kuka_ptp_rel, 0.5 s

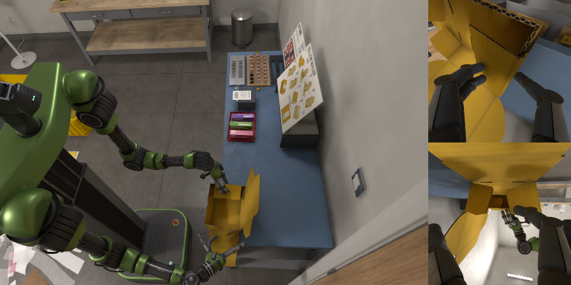R joints 15 -4 87 -99 51 -19, 528 -114 880, 19 92 -35, -98 16 -11, 126, tips 0 -104 127, 12 31 147, -12 103 128. L joints -7 -2 107 -15 -86 -69, 543 135 876, 45 -45 -77, 1 86 -50, 50, tips 0 35 145, 12 -34 147, -12 -31 147. Torso joints 667. Base. Camera 620 -424 2155, -10 54 -83, 100 4 -9

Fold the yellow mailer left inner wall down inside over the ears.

R: PTP_REL {A1 -4.93, A2 0.32, A3 -2.80, A4 0.87, A5 -6.14, A6 -9.31}
L: GRIP(48.5)
